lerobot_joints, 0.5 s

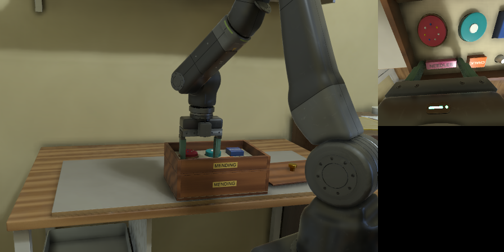R joints -15 31 100 0 49 32, 480 44 110, 0 0 -100, -29 -96 0, 85. Torso joints 453. Base. Camera -307 580 421, 82 -52 -22, -53 -85 4
{"j1.pos": -14.9, "j2.pos": 30.8, "j3.pos": 100.3, "j4.pos": -0.1, "j5.pos": 48.8, "j6.pos": 31.6, "grip.pos": 77, "t1.pos": 452.8, "forward.pos": 0.0, "left.pos": 0.0, "turn_left.pos": 0.0}

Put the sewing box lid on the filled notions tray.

{"j1.pos": -14.3, "j2.pos": 27.6, "j3.pos": 99.0, "j4.pos": -0.2, "j5.pos": 53.2, "j6.pos": 30.9, "grip.pos": 77, "t1.pos": 453.0, "forward.pos": 0.1, "left.pos": 0.1, "turn_left.pos": 0.0}
